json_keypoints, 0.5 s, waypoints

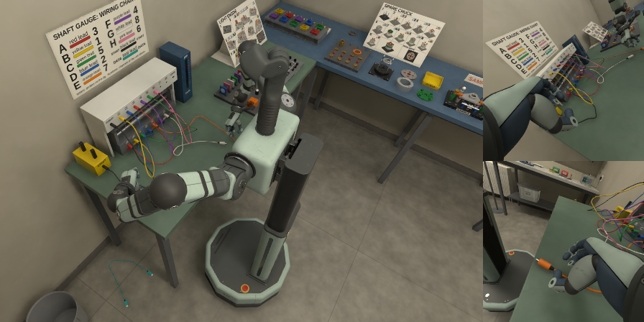R 281 -267 901, -47 20 -86, 40 92 -1, 14, tips 14 21 90, 14 58 91, 5 36 62, -8 33 55. L 394 301 1102, 5 -41 -91, -67 66 -34, 14, tips 14 -21 90, 14 -58 91, 6 -37 62, -8 -34 55. Base. Camera -178 748 2106, 23 -57 -79, -88 -47 8
{"right": {"points": [337.9, -290.6, 1004.0, 274.7, -282.7, 900.9, 288.2, -251.6, 900.6], "thumb": [14.2, 20.6, 90.3], "index": [14.2, 57.8, 91.3], "middle": [5.3, 36.3, 62.1], "ring": [-8.4, 33.5, 55.4]}, "left": {"points": [388.0, 350.4, 1211.1, 382.4, 312.0, 1096.3, 404.8, 289.7, 1107.6], "thumb": [13.8, -21.2, 90.2], "index": [14.1, -57.6, 91.5], "middle": [5.6, -37.0, 61.9], "ring": [-8.4, -33.6, 55.5]}, "base": [0.0, 0.0, 0.000]}

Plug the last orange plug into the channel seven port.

{"right": {"points": [317.0, -273.5, 963.1, 253.6, -264.4, 860.2, 267.7, -233.6, 859.8], "thumb": [14.2, 20.5, 90.3], "index": [14.2, 58.2, 91.3], "middle": [5.3, 36.4, 62.2], "ring": [-8.4, 33.5, 54.9]}, "left": {"points": [387.8, 350.7, 1211.1, 382.2, 312.2, 1096.4, 404.6, 290.0, 1107.6], "thumb": [13.9, -21.3, 90.3], "index": [14.3, -58.3, 91.4], "middle": [5.6, -36.4, 61.6], "ring": [-8.6, -33.7, 55.7]}}
